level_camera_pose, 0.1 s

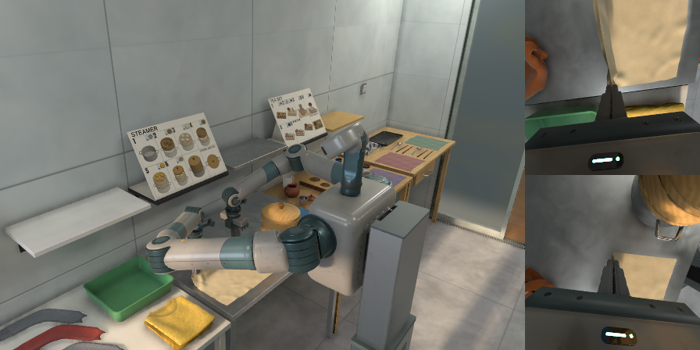R -104 1053 1591, 6 99 8, 77 0 -64, 2. L -262 1053 1402, 0 100 0, 77 1 -64, 2. Base. Camera 1126, 1 40 92, 100 -1 0
R474763648506599508577500436002 L435763601500600500577501436002 B500500500

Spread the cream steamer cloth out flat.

R479759644510599512577500436004 L439759597500600500577500436005
